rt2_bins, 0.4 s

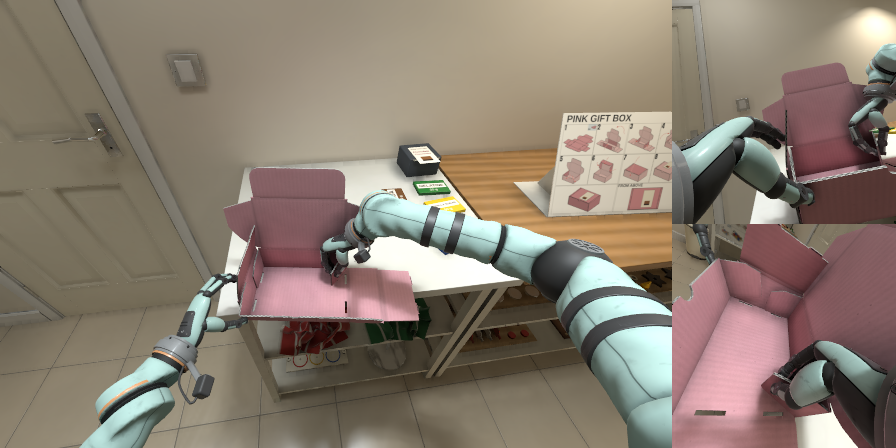R 504 -69 901, -22 1 -98, 62 77 -13, 0, tips 14 35 102, 17 44 103, 2 44 102. L 430 129 946, 55 -63 -55, -78 -14 -62, 68, tips 13 1 105, 18 -82 105, 4 -79 105. Base. Head -8 38. Camera 121 -12 1411, 73 -11 -68, -14 -99 1

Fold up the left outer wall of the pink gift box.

0 128 128 128 128 128 128 255 128 128 128 128 128 128 128 128 128 133 120 132 137 85 94 220 130 102 123 127 147 126 128 140 126 128 128 128 128 128
